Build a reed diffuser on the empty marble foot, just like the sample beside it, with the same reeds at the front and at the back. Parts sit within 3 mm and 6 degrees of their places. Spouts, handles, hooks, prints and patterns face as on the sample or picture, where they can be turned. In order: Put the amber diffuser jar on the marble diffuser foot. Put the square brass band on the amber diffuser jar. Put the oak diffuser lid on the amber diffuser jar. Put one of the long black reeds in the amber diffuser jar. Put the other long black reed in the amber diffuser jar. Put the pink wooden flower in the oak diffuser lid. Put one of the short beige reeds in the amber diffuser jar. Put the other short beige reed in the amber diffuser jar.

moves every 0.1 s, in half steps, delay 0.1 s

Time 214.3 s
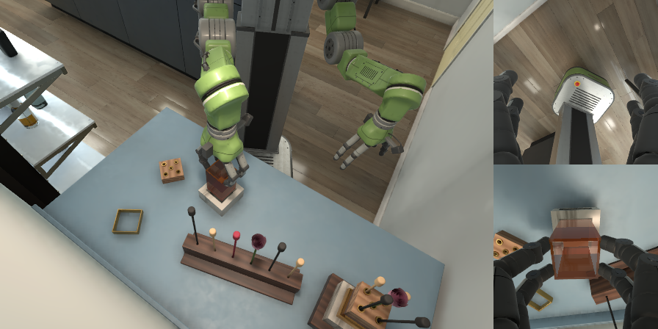C556 R497649340500600500575500434050t518467646i518533646m482533646r482467646e490607413 L602670371500600500408500461126t518574647i518426647m482426647r482574647e587627445

hold
R500498502
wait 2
R500488502
R500478502
hold
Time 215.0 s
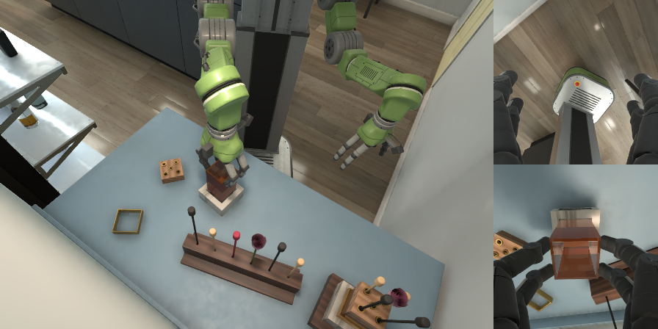C556 R497648339500600500575500434050t518467646i518533646m482533646r482467646e490607413 L602670371500600500408500461126t518574647i518426647m482426647r482574647e587627445

R498498500
hold
hold
hold
hold
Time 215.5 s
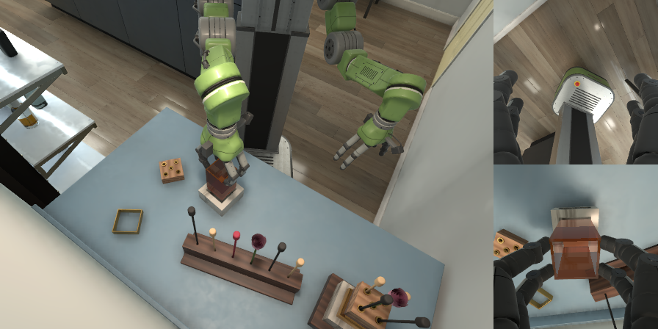C556 R497647339500600500575500434050t518467646i518533646m482533646r482467646e490606413 L602670371500600500408500461126t518574647i518426647m482426647r482574647e587627445

R500504504498500500500
R500510504498498502500
R500516504
R500520502
R500526502
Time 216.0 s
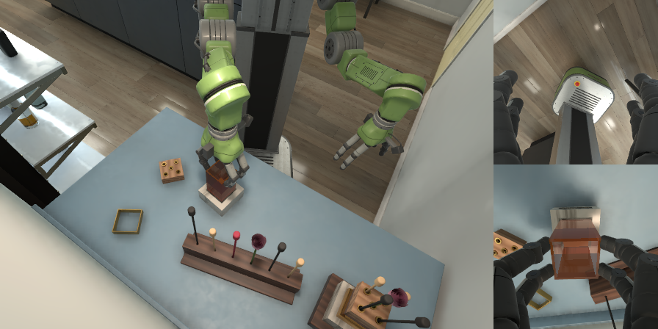C556 R497650339499600500575500434050t518467646i518533646m482533646r482467646e490608414 L602670371500600500408500461126t518574647i518426647m482426647r482574647e587627445

R500528502
R500524504
R500516504
R500506504
hold
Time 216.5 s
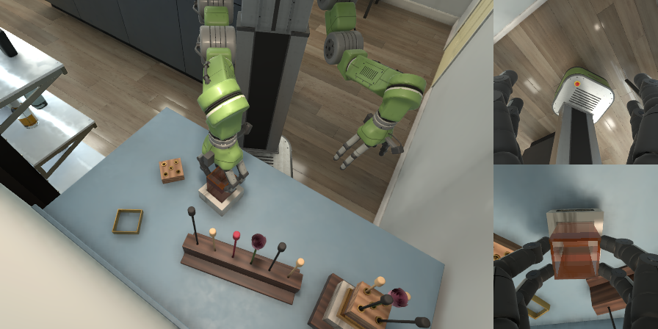C556 R497657339499600500575500434050t518467646i518533646m482533646r482467646e490613414 L602670371500600500408500461126t518574647i518426647m482426647r482574647e587627445

R500498502
hold
Rt500517496i500474493m500474493r500526493
Rt500506499i500491499m500491499r500509499
Rt500499500i500501500m500501500r500499500
Rt500499500i500501500m500501500r500499500
Rt500498500i500501500m500501500r500499500
Rt500498500i500502500m500502500r500498500
Rt500495500i500506500m500506500r500495500
Rt500490500i500511500m500511500r500489500
